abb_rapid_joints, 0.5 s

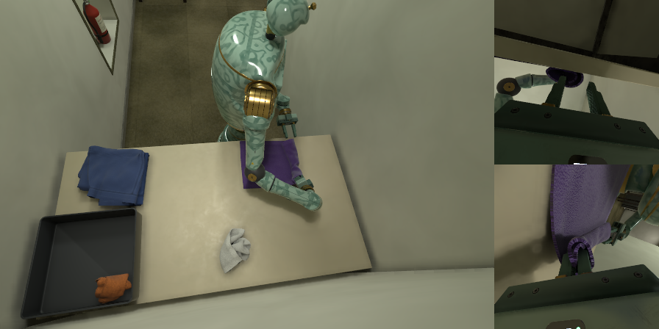R joints 7 27 11 80 137 -148 -167, 319 -309 37, -22 79 -58, -58 37 72, 6. L joints -17 4 -24 95 101 -52 90, 273 -60 26, 33 -93 -16, 94 33 1, 40. Torso joints 385. Base. Camera 20 -831 1186, 3 43 -90, 99 14 10
T_ROB_R: MoveAbsJ [7.0,27.4,10.8,80.3,137.1,-148.3,-166.6], vmax, fine, tool0;
T_ROB_R: g_MoveTo 5.8;
T_ROB_L: MoveAbsJ [-16.5,3.8,-23.8,95.3,101.4,-52.2,89.9], vmax, fine, tool0;
T_ROB_L: g_MoveTo 40.0;
Set_torso [385.0];
Set_base [0.0,0.0,0.0];

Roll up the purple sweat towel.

T_ROB_R: MoveAbsJ [7.0,27.4,10.9,80.4,137.0,-148.3,-166.6], vmax, fine, tool0;
T_ROB_R: g_MoveTo 3.4;
T_ROB_L: MoveAbsJ [-13.8,1.4,-25.0,91.6,101.8,-52.2,88.5], vmax, fine, tool0;
T_ROB_L: g_MoveTo 39.9;
